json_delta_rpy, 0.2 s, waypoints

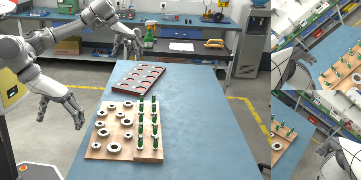R 495 -355 261, 0 0 -100, 100 0 0, 104, tips 9 -10 133, 25 112 135, 7 113 135, -11 113 131. L 601 124 302, 0 0 -100, -100 0 0, 103, tips 9 8 134, 26 -111 135, 6 -112 135, -11 -44 72. Base. Camera 795 -953 694, -12 88 -46, 99 15 3

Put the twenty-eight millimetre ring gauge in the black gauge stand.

{"right": {"position": {"x": -0.4, "y": -0.4, "z": 0.1}}, "left": {"position": {"x": 1.2, "y": -28.3, "z": -18.7}, "rotation": {"roll": -0.2, "pitch": -0.4, "yaw": -2.0}, "grip": 0.83, "thumb": {"thumb_x": 2.0, "thumb_y": -10.0, "thumb_z": 0.0}, "index": {"index_x": 0.0, "index_y": 10.0, "index_z": 0.0}, "middle": {"middle_x": 0.0, "middle_y": 10.0, "middle_z": 0.0}, "ring": {"ring_x": 0.0, "ring_y": 0.0, "ring_z": -0.1}}, "base": {"forward": 0.0, "left": 0.1, "turn_left": 0.0}}
